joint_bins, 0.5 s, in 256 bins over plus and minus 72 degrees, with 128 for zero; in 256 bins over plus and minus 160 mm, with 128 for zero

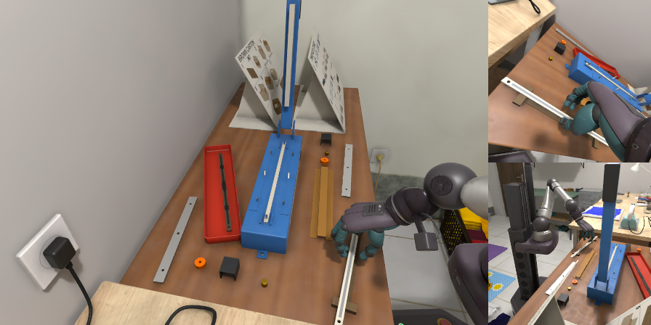R joints -84 48 -116 136 70 45 -45, 392 -51 50, 1 0 -100, 91 -41 1, 23, tips 15 28 125, 24 66 126, 7 65 125, -10 40 66, -22 39 59. Torso joints 516. Base. Camera 607 360 596, 1 -81 -59, -100 1 -4

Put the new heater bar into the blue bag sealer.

130 126 132 129 132 124 125 59 128 128 128 128 128 128 128 128 128 128 128 128 128 128 128 128 128 128 128
